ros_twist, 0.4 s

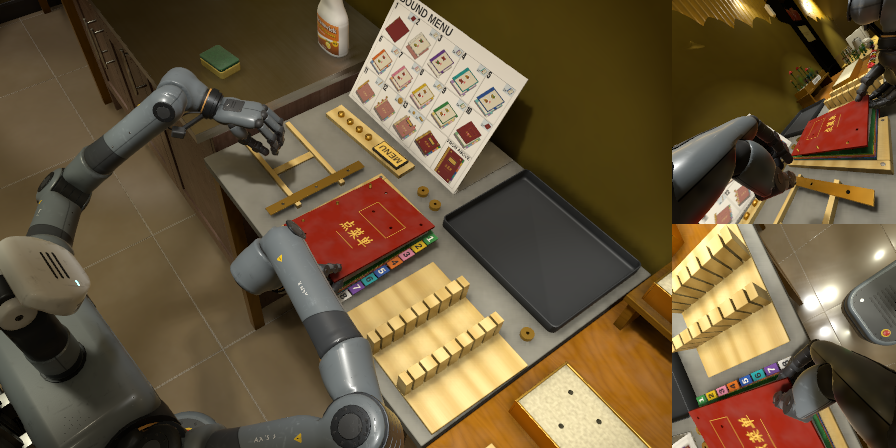R 526 -77 63, 93 16 -33, -26 -34 -90, 3, tips 18 38 122, 25 59 125, 6 56 124, -13 53 121. L 596 218 141, 30 -37 -88, -54 70 -48, 10, tips 17 -33 123, 25 -60 124, 6 -60 125, -14 -61 121. Base. Camera 113 -556 1042, 40 46 -79, 75 -66 -1

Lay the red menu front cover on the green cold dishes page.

right_twist: {linear: {x: -0.103, y: -0.042, z: 0.028}, angular: {x: 0.00, y: 0.00, z: 0.00}}
right_gripper: {position: 0.009}
right_thumb: {thumb_x: 0.000, thumb_y: -0.006, thumb_z: 0.000}
right_index: {index_x: 0.000, index_y: 0.007, index_z: 0.000}
right_middle: {middle_x: 0.000, middle_y: 0.008, middle_z: 0.001}
right_ring: {ring_x: 0.000, ring_y: 0.008, ring_z: 0.000}
left_twist: {linear: {x: 0.000, y: 0.000, z: 0.000}, angular: {x: 0.00, y: 0.00, z: 0.00}}
left_gripper: {position: 0.010}
left_thumb: {thumb_x: 0.000, thumb_y: 0.000, thumb_z: 0.000}
left_index: {index_x: 0.000, index_y: 0.000, index_z: 0.000}
left_middle: {middle_x: 0.000, middle_y: 0.000, middle_z: 0.000}
left_ring: {ring_x: 0.000, ring_y: 0.000, ring_z: 0.000}
cmd_vel: {linear: {x: 0.000, y: 0.000}, angular: {z: 0.000}}
